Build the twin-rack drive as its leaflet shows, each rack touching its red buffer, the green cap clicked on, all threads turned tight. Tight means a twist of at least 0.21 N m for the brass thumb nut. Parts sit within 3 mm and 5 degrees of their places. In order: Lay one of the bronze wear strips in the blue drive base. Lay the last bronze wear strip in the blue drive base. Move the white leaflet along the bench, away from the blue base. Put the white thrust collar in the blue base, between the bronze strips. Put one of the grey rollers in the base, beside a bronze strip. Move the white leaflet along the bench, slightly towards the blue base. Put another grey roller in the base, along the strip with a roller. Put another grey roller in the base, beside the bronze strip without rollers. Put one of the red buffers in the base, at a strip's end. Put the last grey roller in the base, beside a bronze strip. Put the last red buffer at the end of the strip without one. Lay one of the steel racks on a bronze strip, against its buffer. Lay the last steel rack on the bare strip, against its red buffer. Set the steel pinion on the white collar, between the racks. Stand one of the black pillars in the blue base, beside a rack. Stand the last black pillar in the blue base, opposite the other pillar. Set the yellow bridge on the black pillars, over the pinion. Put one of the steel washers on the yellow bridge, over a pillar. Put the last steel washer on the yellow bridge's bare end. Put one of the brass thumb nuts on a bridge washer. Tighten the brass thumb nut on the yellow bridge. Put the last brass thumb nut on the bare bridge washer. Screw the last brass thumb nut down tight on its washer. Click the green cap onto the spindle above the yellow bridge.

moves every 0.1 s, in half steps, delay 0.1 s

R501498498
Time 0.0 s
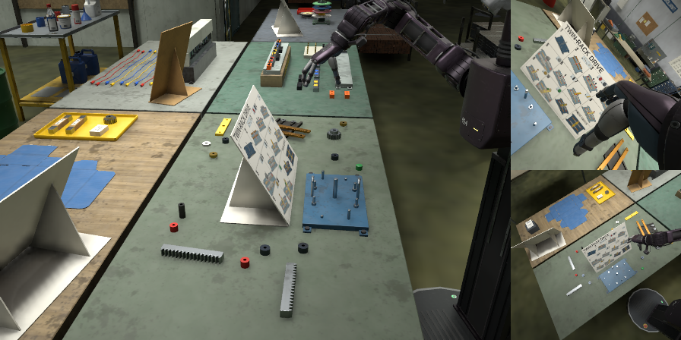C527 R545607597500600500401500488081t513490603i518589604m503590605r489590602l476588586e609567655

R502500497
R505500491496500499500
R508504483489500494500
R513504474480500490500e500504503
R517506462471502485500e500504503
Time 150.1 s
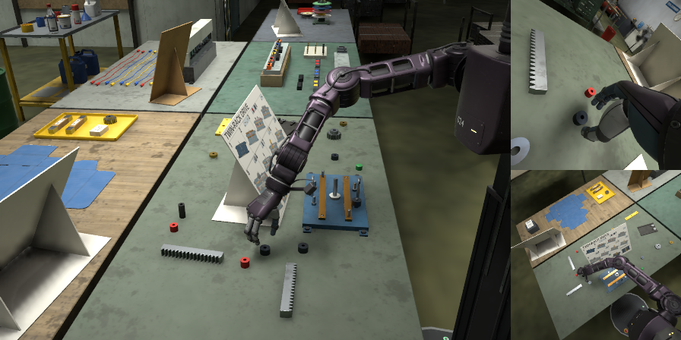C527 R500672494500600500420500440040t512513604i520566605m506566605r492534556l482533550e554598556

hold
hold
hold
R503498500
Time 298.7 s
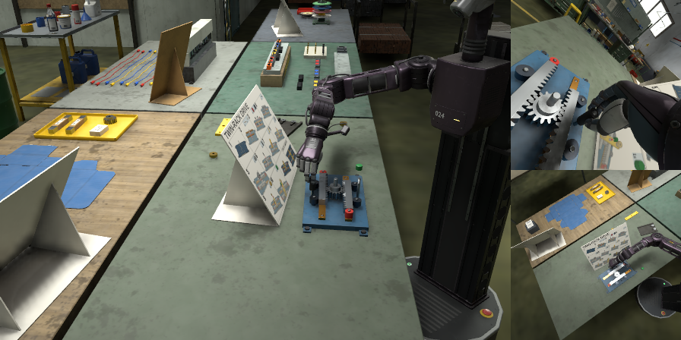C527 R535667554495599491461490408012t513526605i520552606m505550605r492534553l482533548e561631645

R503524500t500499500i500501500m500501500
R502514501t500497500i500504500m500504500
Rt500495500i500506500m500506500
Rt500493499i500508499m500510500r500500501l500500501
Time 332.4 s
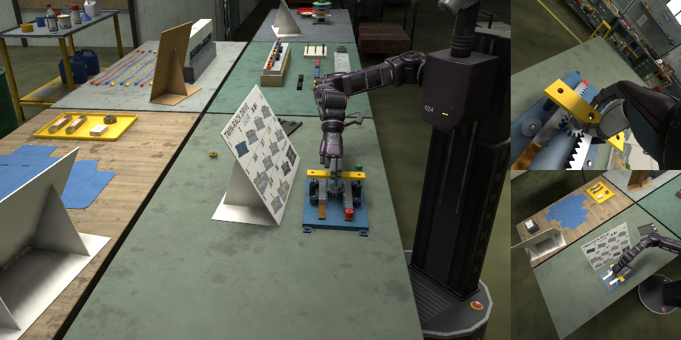C527 R551660551501600500487501401026t513519604i521557605m505557605r491535547l482535543e559627640

R503506500e499498502
R503506500e500502500
R503506500e500502500
hold
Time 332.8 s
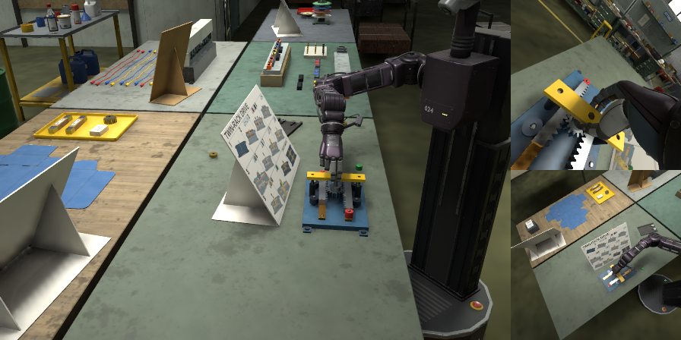C527 R552662551501600501487501401026t513519604i521557605m505557605r491535547l482535543e558627640

hold
hold
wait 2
R503504500
R503510500
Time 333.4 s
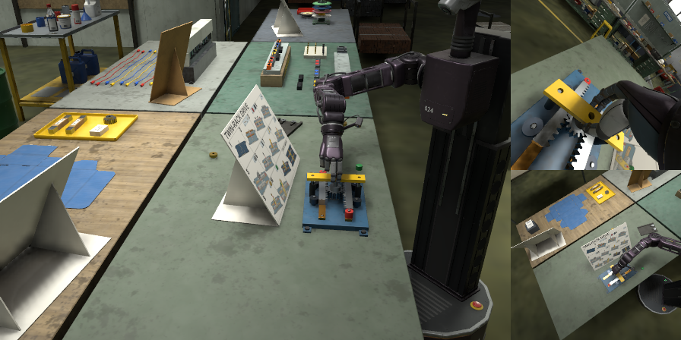C527 R552662551501600501487501401026t513519604i521557605m505557605r491535547l482535543e558627640

R503516500
R503518500t503523493i498488497m500489496r500501500
R503516500t501508499i499496499m500496499
R503514500t500499500i500501500m500501500r500499500
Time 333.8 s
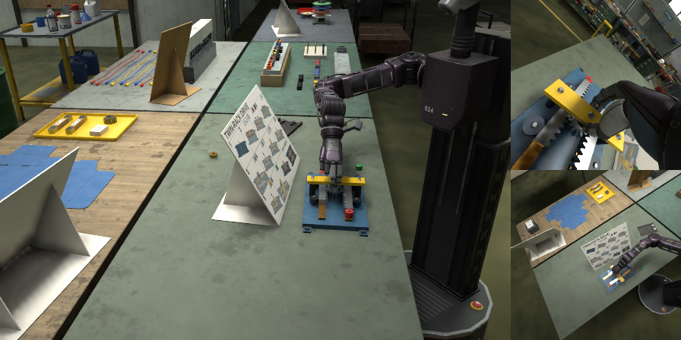C527 R552665551501600501487501401027t513518605i520558605m505557605r491536547l482535543e559629640

Rt500497500i500503500m500503500r500499500
Rt500496500i500505500m500505500
Rt500492499i500510500m500510500r500500503l500499503
Rt500494500i500507500m500507500r500499503
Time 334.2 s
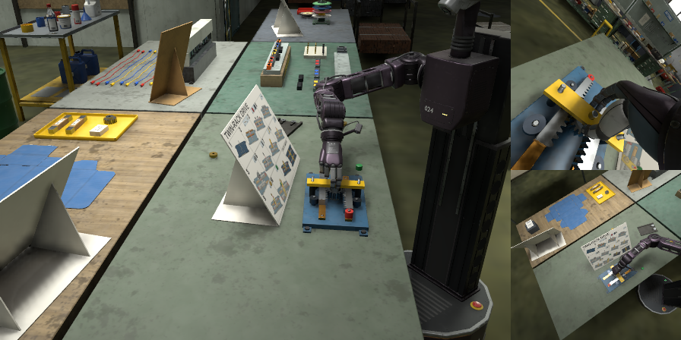C527 R552667551501600500487501401035t513514605i520562605m505562605r492535547l482535543e559630640

Rt500498500r500499506l500498505
Rl500500503
Rl500500502
R503494500r500500502l500500501
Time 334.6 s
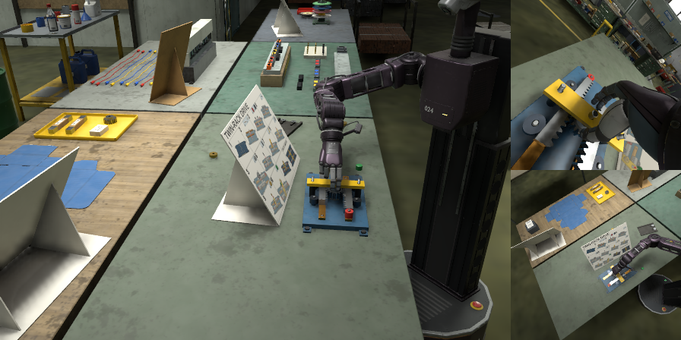C527 R552667551501600501487501401045t513510605i520568605m505568605r492534554l482534548e559630640

R503486500499500502500l500500501
R503470500496500502500
R503454500496500502500l501500501
R503450500496500502500l501499501
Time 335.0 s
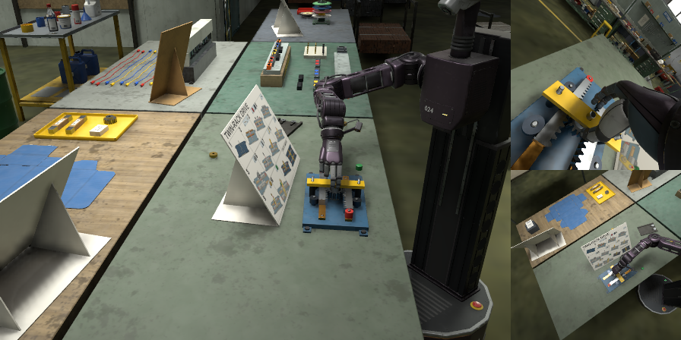C527 R552663551501600499487499401045t513510605i520568605m505568605r492534555l481534549e558628641

R503460500496500502500
R504476501
R503488500
hold
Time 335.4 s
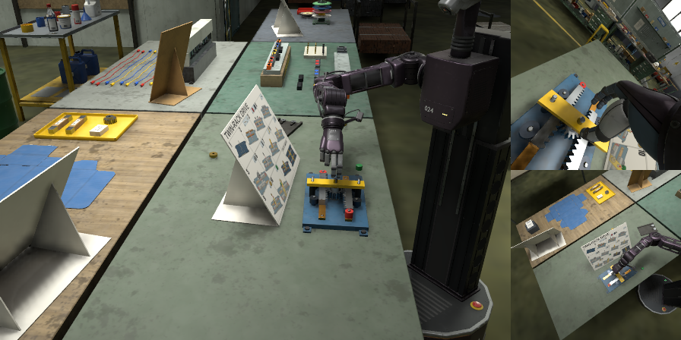C527 R552656551500600497487497401045t513510605i520568605m505568605r492533555l482533550e558625641

hold
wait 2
Rt500498501i499503501m499496498
Rt500492501i497510501m499482490
Rt500485500i496517500m499472474
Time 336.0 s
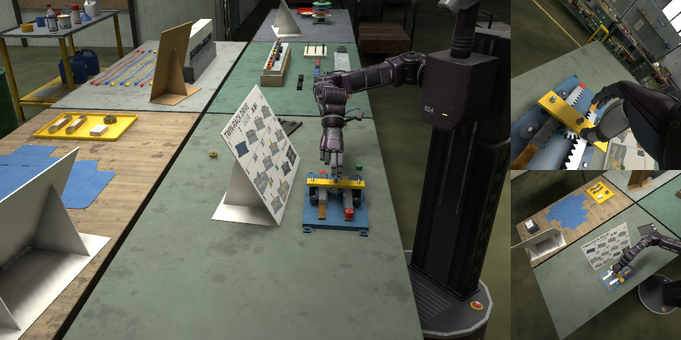C527 R552656551500600497487497401045t513510605i520569606m505566605r492533555l482533550e558625641

Rt500483498i495517498m500476467
Rt500487497i495510497m501488473
Rt500493498
Rm501498494
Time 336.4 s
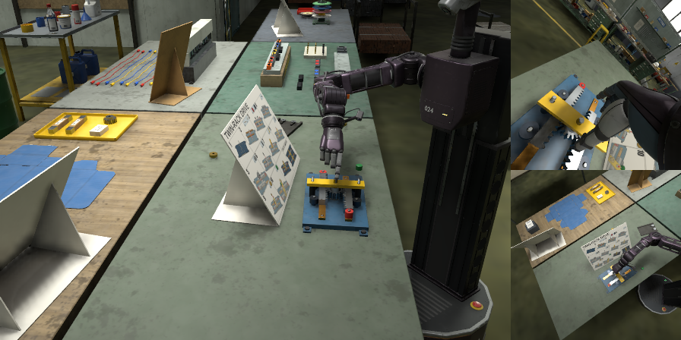C527 R552656551500600497487497401059t513491603i514588604m505536568r492533555l482533550e558625641

Rt500499500m500500496
Rm500501497
B500501498
B500506487
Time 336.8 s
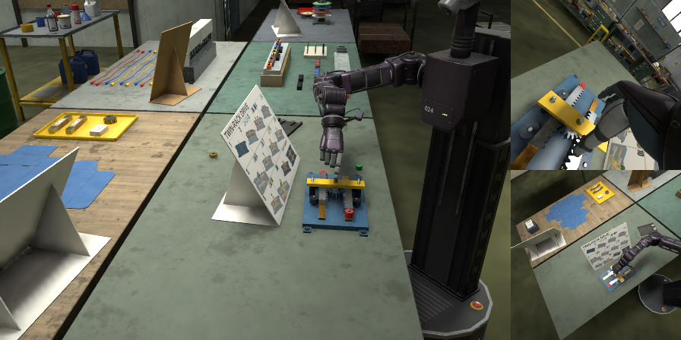C527 R552656551500600497487497401061t513489603i513589604m505536563r492533555l482533550e558625641

B500514469
B501521452
B501525442
B501526441
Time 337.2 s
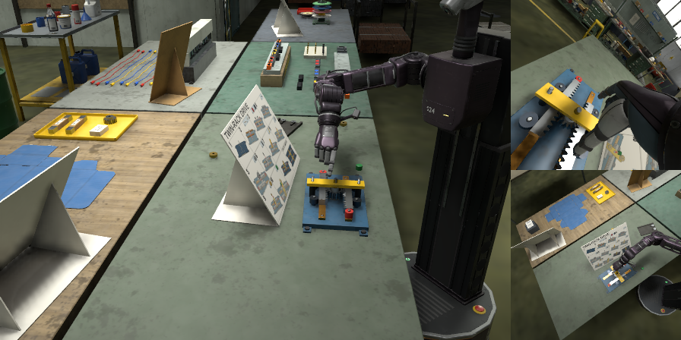C527 R547656558499600497477497403061t513489603i513589604m505537563r492533555l482533550e563625648

B501524447
B501517462
B500509480
B499506487
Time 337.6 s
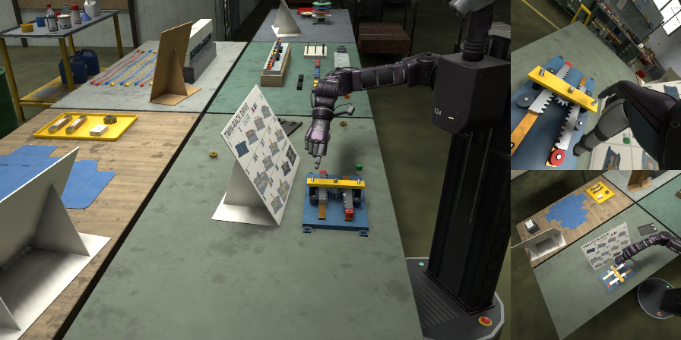C527 R542656567499600497465497406061t513489603i513589604m505537563r492533555l482533550e569625654

B498510477
B496518459
B495525446
B495527442
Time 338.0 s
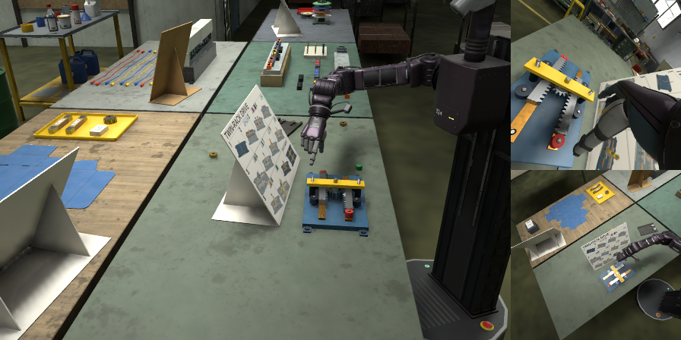C527 R540656576499600497456497410061t513489603i513589604m505537563r492533555l482533550e577625659

B496524447
B496518460
B498509479
hold
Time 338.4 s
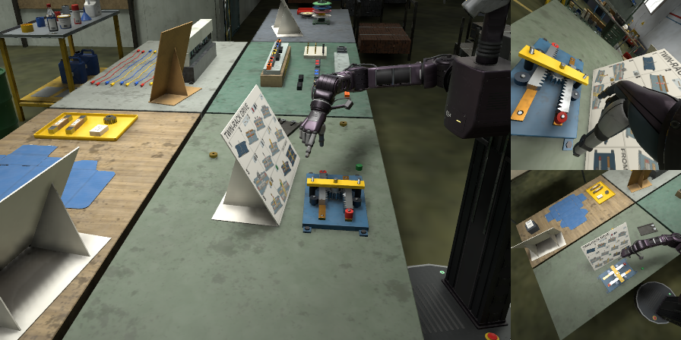C527 R540656585498600497445497417061t513489603i513589604m505537563r492533555l482533550e585625664

hold
hold
hold
hold
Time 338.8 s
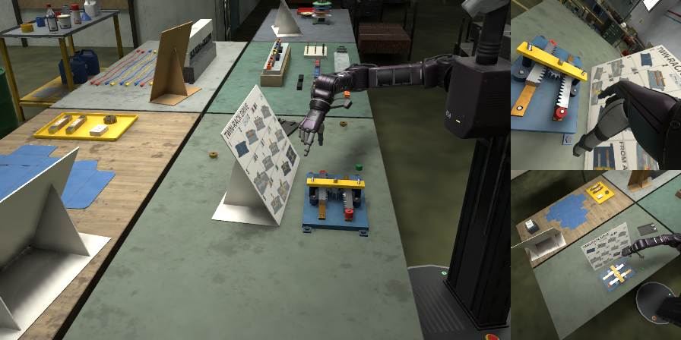C527 R540656587498600497444497417061t513489603i513589604m505537563r492533555l482533550e586625664

hold
hold
hold
R507498508500504500500t500505501i500495501
R515498520500508500500t500510499i499486495
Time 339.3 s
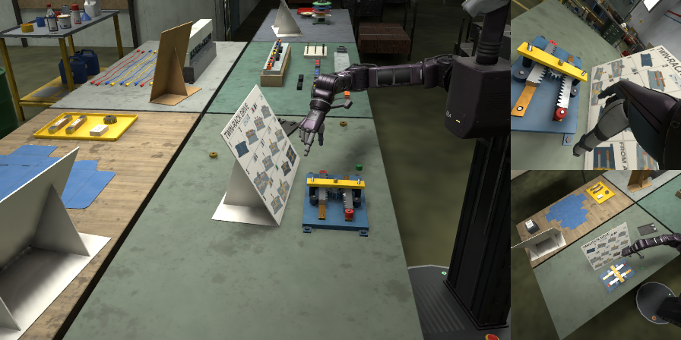C527 R540656587498600497443497418059t513491604i513588604m505537563r492533555l482533550e586625665

R525498543500518500500t500512495i500483489
R533500564502526501500t500513489i501487488
R534500593502532501500t500511488i501490492
R529500612500534500500t501511492i501492498
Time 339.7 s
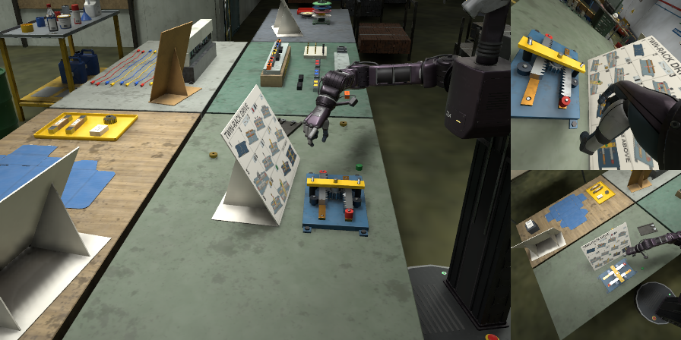C527 R545656599497600498431496428032t513508594i513567592m505537563r492533555l482533550e590626677

R516498625500534500500t500509496i500496499
R505498629500534500500t500501499i501495499m500500499
R495500629501530498500t500505498i501491497m500500497r500501498l500500499e560488583
R488500628501528498500t500501500i500499500m500500499r500500501l500500501e562484577
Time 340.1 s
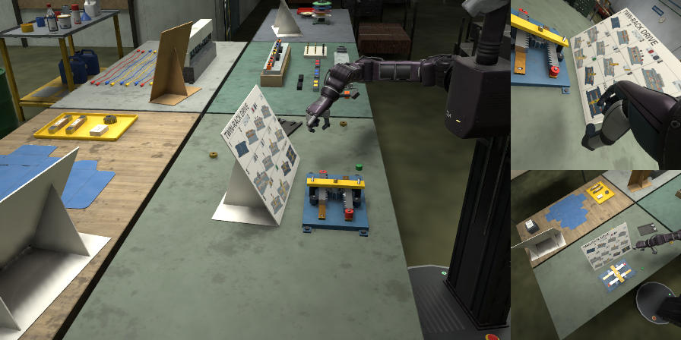C527 R547656625496600498416496445021t513515590i514559590m505537562r492534555l482533549e602625696

R481498628501524498500t500505499i500497500r500500499l500500499
R477498629501524498500t500501500i499504501m500500502r500500501l500500501
R472498629500522500500m500500501
R469500626502522501500
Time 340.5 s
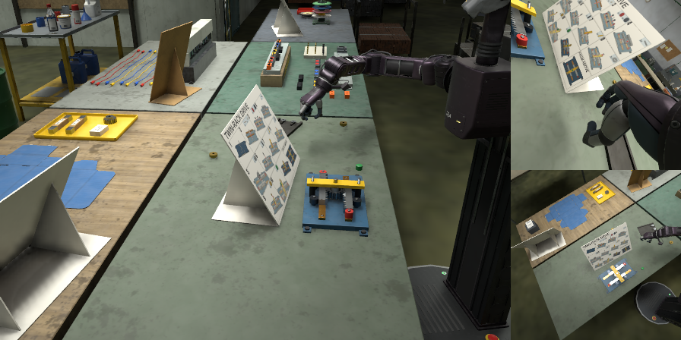C527 R542656651497600498408496460018t513518590i514560591m505537562r492534555l482533550e613623707

R465500625502520501500
R465500622501520498500
R463498624500518500500
R459498626502518501500
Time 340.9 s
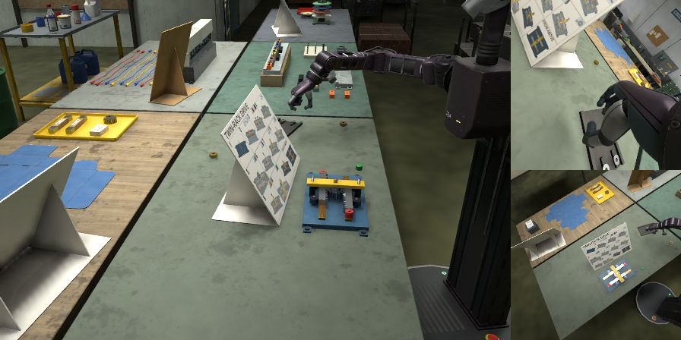C527 R535656676497600499404497472019t513518590i514561591m505537562r492534555l482533550e618622711

R459500623502518501500e500492500
R459504620502518501500
R463516606502514501500
R470538586503512500500
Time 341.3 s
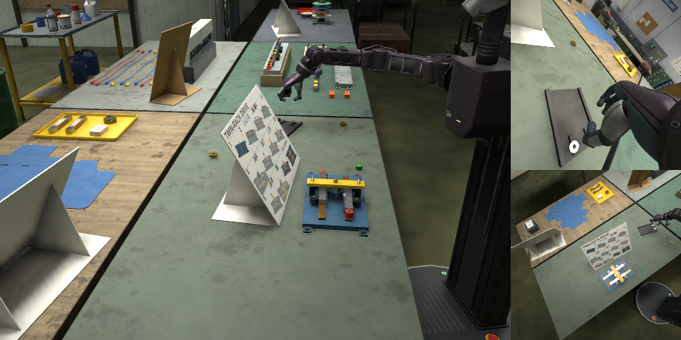C527 R527657698497600499402496482019t513518590i514561591m505537562r492534555l482533550e618621711

R481560556503508500500
R488572531502506501500
R494564511
R499544502
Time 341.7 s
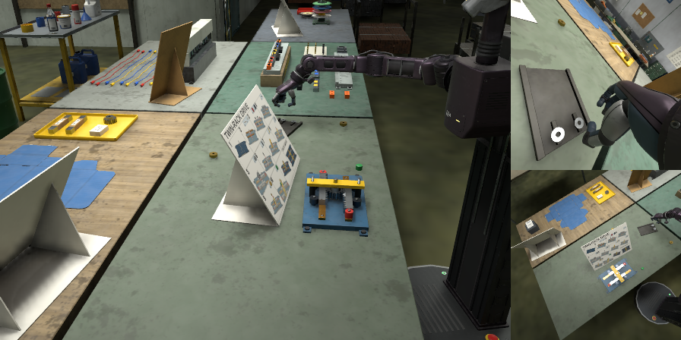C527 R523670709497600499401497488019t513518590i514561591m505537562r492534555l482533550e614626707

R502522497
hold
hold
hold
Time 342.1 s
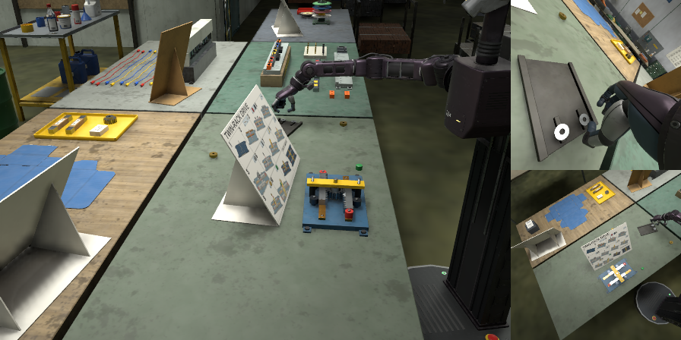C527 R523673709497600500401497488019t513518590i514561591m505537562r492534555l482533550e614628707

R500508497
R500520497
R500530497
R501532498t501504501i501496501
R501530498
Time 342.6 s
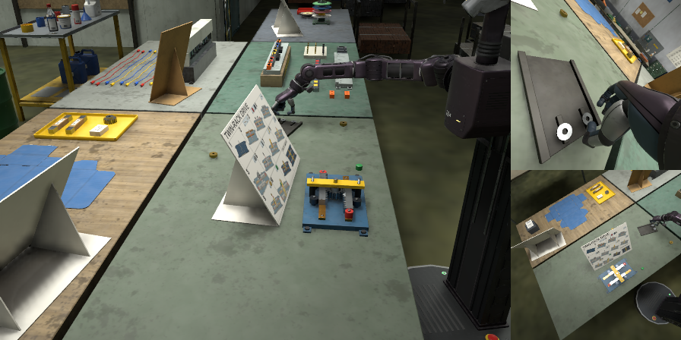C527 R523677709497600500401497488019t513518590i514561591m505537562r492534555l482533550e613629706

R501526498t501504500i501495500
Ri500495500
R502504497t500502500i500495500
Rt500502500i500495500
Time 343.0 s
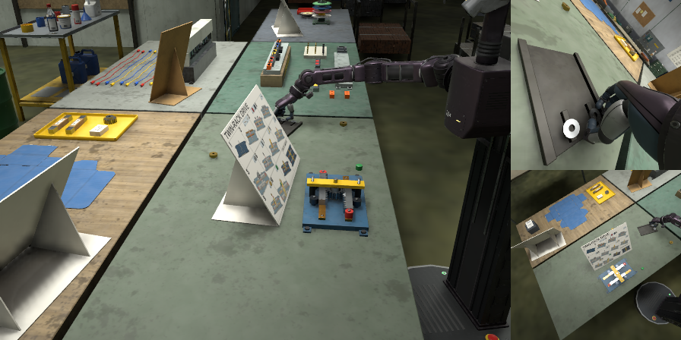C527 R523682709497600500401497488011t514522590i515555592m505537562r492534555l482533550e613631705

Rt500503500
Rt500500499i500498499
Rt500503498i501496497m500500498r500500498l500500498
R501496498t500504498i501495497m500500497l501500498
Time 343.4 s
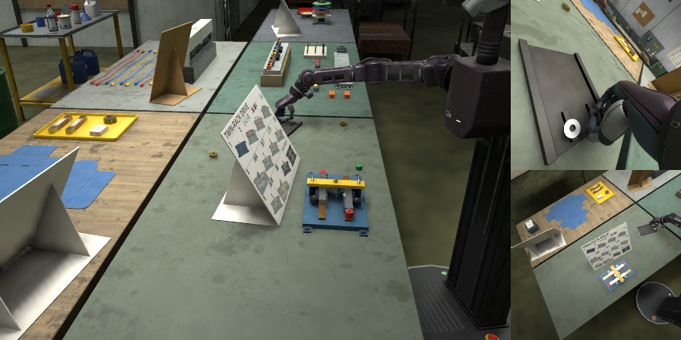C527 R523682709497600500401497488009t514523590i515553592m505537562r492534555l482533550e613631706

R501494498i501497499r500500497
R501492498i501496499m500500497l501500498
R501488498t501505498i501494499r500500498
R502488497t501506498i501493498m500500497r500500498l500500498
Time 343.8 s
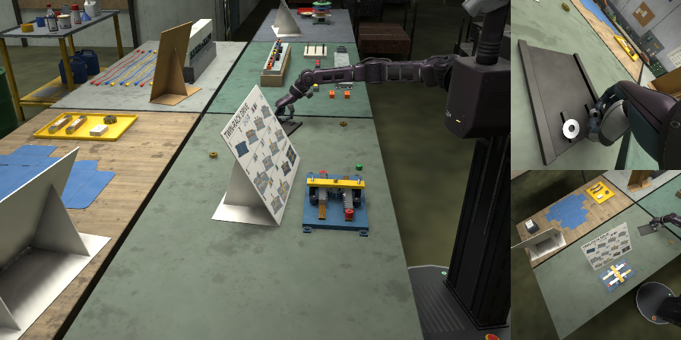C527 R523681709497600500401497488008t514524590i515552591m505537558r492534552l483533547e613631706

R502490497
Rt500506497m500500497r500500498l500500498
hold
Rm500500498r500500498l500501498
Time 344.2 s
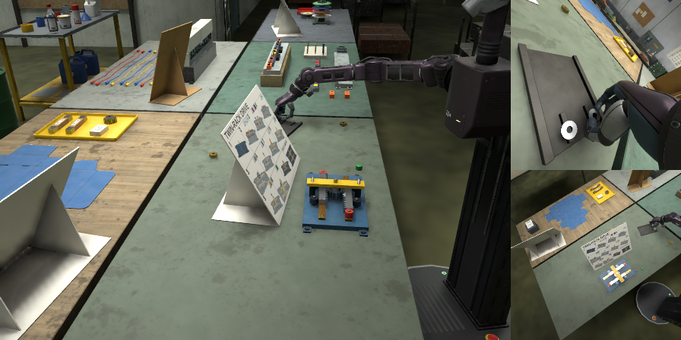C527 R523680709497600500401497488008t515524591i515551592m505537555r492534550l482533545e613631706

hold
hold
R501484498m500501499r500501499l500501499
R501466498
R504436495
